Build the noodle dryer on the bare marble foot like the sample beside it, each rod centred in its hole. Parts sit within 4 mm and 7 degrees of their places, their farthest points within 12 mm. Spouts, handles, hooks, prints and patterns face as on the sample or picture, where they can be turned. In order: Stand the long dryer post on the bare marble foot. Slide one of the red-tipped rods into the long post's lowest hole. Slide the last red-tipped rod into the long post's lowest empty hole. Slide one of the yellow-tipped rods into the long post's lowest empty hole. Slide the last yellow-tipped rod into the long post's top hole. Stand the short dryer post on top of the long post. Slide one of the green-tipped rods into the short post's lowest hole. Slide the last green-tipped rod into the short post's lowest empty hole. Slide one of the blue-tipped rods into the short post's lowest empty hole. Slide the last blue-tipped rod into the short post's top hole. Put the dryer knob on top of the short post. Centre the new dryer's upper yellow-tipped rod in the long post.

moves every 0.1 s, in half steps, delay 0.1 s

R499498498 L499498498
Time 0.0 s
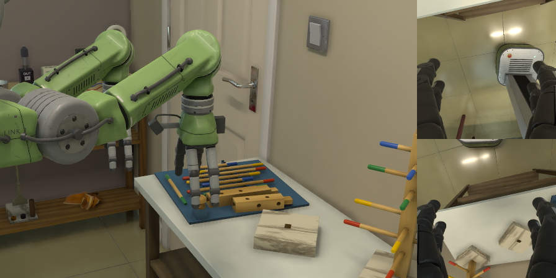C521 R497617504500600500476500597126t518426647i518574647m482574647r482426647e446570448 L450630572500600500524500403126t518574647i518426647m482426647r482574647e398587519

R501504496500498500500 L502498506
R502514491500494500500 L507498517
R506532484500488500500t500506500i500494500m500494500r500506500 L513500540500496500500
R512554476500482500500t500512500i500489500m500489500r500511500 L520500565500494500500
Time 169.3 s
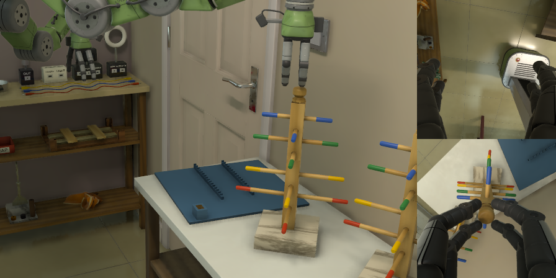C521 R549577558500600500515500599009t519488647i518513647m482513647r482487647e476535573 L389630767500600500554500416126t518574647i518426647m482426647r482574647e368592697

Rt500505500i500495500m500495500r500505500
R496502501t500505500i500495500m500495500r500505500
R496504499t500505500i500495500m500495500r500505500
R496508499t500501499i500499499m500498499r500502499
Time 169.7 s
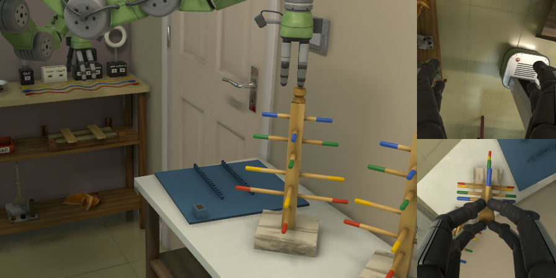C521 R549578558500600500515500599000t519494647i518508647m482507647r482492647e476535573 L389630767500600500554500416126t518574647i518426647m482426647r482574647e368592697

R496510501t500508496i500488495m500488495r500512495
R496510501t500517491i500475487m500476487r500524487
R496512501t500520489i500472484m500473484r500527484
R498518499t500512494i500482491m500483491r500517491
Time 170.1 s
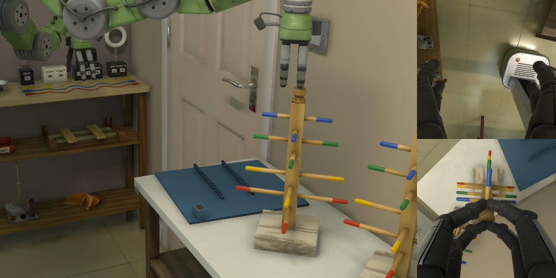C521 R549579558501600499515500599000t519495646i518506646m482505646r482495646e476536573 L389630767500600500554500416126t518574647i518426647m482426647r482574647e368592697

R498522499t500504498i500493497m500494497r500507497
R496526499t500502499i500497499m500498499r500503499
R496530499t500502499r500502500
R498530499i500497498m500498500
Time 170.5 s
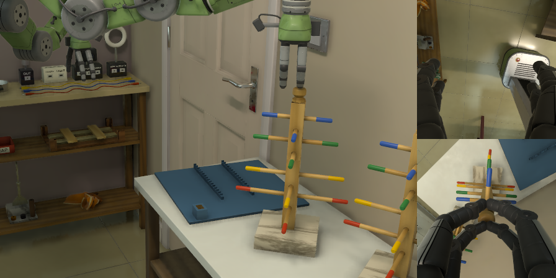C521 R549579558502600499515501599000t519494646i518507647m482506645r482495644e475538573 L389630767500600500554500416126t518574647i518426647m482426647r482574647e368592697

R499528498t500502498m500498500r500501500
Rm500499500
R498528499r500501500
Rt500502499r500500501
Rm500500501r500500501
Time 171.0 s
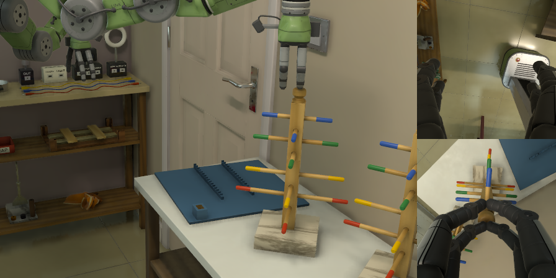C521 R549580558502600499515501599000t519494646i518507646m482506643r482494643e475539573 L389630767500600500554500416126t518574647i518426647m482426647r482574647e368592697

hold
Rm500501501r500500501
Rr500499501
R498522499
R498518499m500501502
R498510499m500502502r500499502
R497502497
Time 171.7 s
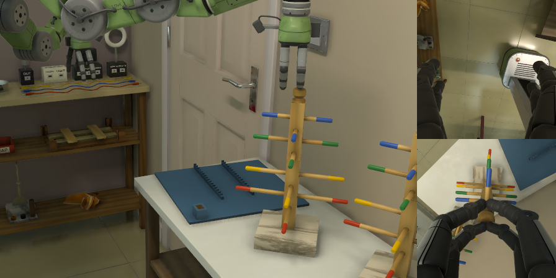C521 R549580558502600499515501599000t519494646i518507646m482505643r482494643e475538573 L389630767500600500554500416126t518574647i518426647m482426647r482574647e368592697

R497492497r500499501
R498484499r500499501
R496480499t500500501i500500501m500506502r500494502
R494482500m500504502r500495502
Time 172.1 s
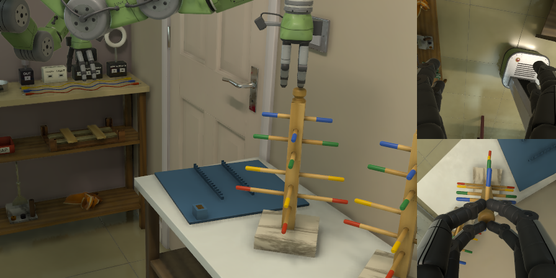C521 R549578558500600500515500599000t519494646i518507646m482508645r482492645e476536573 L390630767500600500554500416126t518574647i518426647m482426647r482574647e368592697

Rr500497502
R496494501m500500501r500500501
R498498501i500498500m500498500r500502500
Rt500501500m500497500r500503500
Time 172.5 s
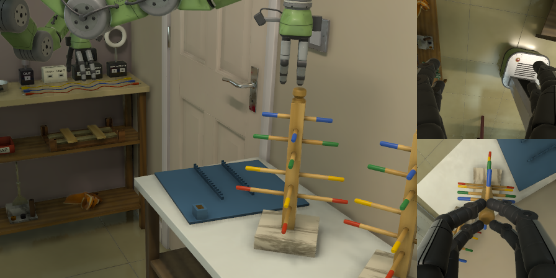C521 R549576558500600500515500599000t519493647i518508647m482511647r482488647e476535573 L389630767500600500554500416126t518574647i518426647m482426647r482574647e368592697

Rt500502500m500496500r500504500
Rm500496500r500504500
R491498496500498500500i500498499m500496500r500504500
R483500490500492500500t500510494i500484492m500487493r500513493
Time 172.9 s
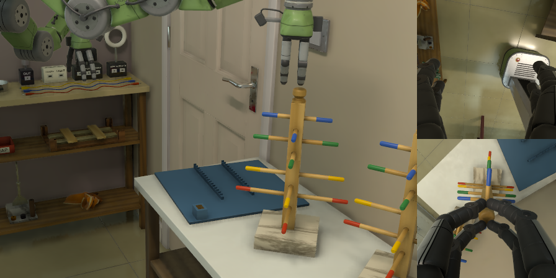C521 R549577558500600500515500599000t519493647i518507648m482507647r482492647e476534573 L389630767500600500554500416126t518574647i518426647m482426647r482574647e368592697

R471502479498484499500t500514492i500479489m500482490r500518490
R457508464495476497500t500506497i500490496m500493497r500507497
R448516455495468497500t500503499i500494498m500498499r500502499
R446526449494464500500i500495498
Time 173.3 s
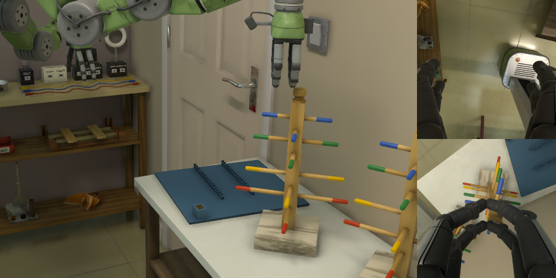C521 R541579551502600497498503600000t519494646i518506647m482506646r482494646e468539571 L389630767500600500554500416126t518574647i518426647m482426647r482574647e368592697

R452534447494462500500t500503498m500498498
R458542447493462498500t500503498
R464548448493462498500
R471554450494464500500m500497499r500502499
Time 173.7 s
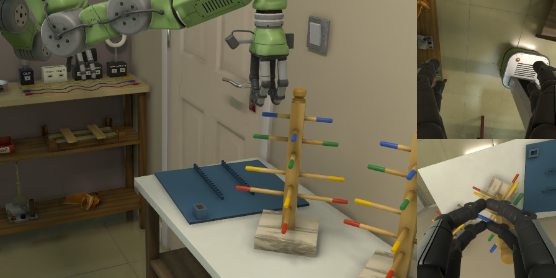C521 R532587539505600493471508595000t519493646i518506647m482507645r482494646e459547568 L389630767500600500554500416126t518574647i518426647m482426647r482574647e368592697

R476558451494464500500i500495498
R481562454493462498500
R487566456493462496500
R492568458493462496500t500503499i500496498r500503499
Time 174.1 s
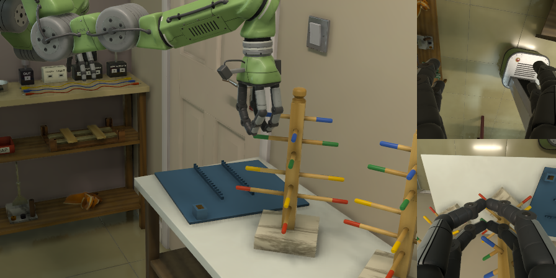C521 R529599531508599491449512585000t519493646i518506647m482507646r482493646e456553566 L389630767500600500554500416126t518574647i518426647m482426647r482574647e368592697

R497568461493464498500
R502568464493464498500
R509568466493462496500t500503498
R515570471493462496500
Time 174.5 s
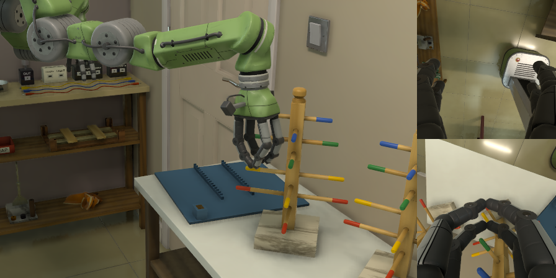C521 R530613522512599489428516568000t519493646i518506647m482507646r482493646e454561564 L389630767500600500554500416126t518574647i518426647m482426647r482574647e368592697

R520570474493464496500
R525570478493464496500m500496499
R531568483493462496500t500502499
R537564490493462496500
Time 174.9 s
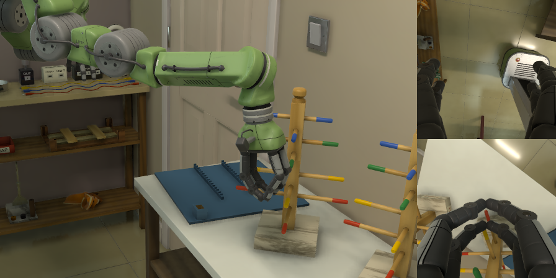C521 R535629517517598488413521545000t519493646i518506647m482506646r482493646e455566561 L389630767500600500554500416126t518574647i518426647m482426647r482574647e368592697

R537552498493468498500
R530536512495478497500
R522520521497486497500
R510508522
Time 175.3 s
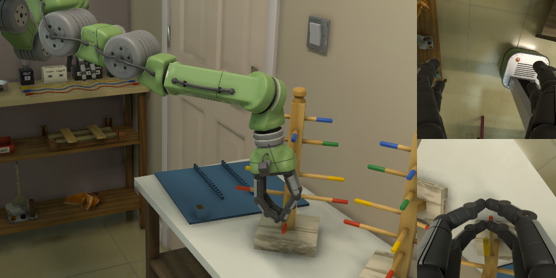C521 R543640518521597489406523525000t519493646i518506646m482506646r482493646e461567559 L390630767500600500554500416126t518574647i518426647m482426647r482574647e368592697

R502498514
R498496507
hold
hold
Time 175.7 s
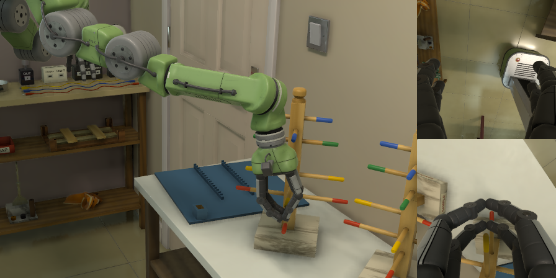C521 R543640520521597488406524524000t519493646i518506646m482506646r482493646e461567560 L389630767500600500554500416126t518574647i518426647m482426647r482574647e368592697

hold
hold
R499496504
R500496506
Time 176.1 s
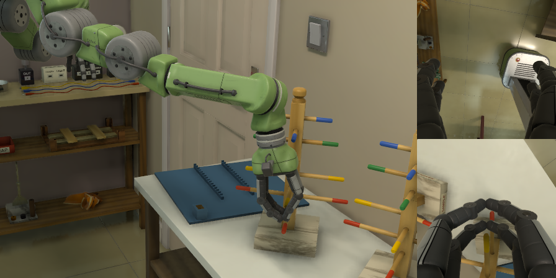C521 R543640520521597489406524525000t519493646i518506646m482506646r482493646e461567560 L389630767500600500554500416126t518574647i518426647m482426647r482574647e368592697

R501496510
R501496512498500499500
R502496514
R499498513
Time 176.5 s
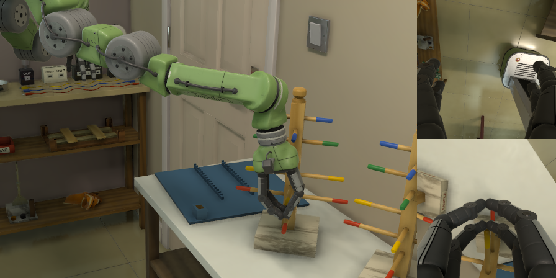C521 R544639522522597488406524524000t519493646i518506646m482506646r482493646e461568562 L389630767500600500554500416126t518574647i518426647m482426647r482574647e368592697

R500496508i500497498
hold
hold
R497498497
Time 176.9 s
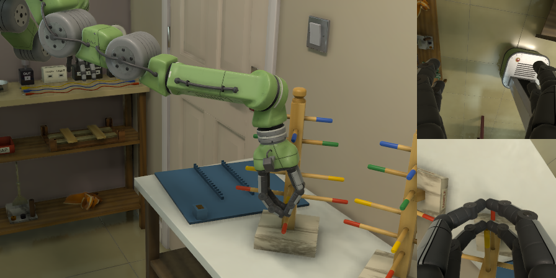C521 R545639523522597487406524524000t519493646i518506646m482506646r482493646e461568562 L389630767500600500554500416126t518574647i518426647m482426647r482574647e368592697

R494498487
R492500477
R490510472
R490520472
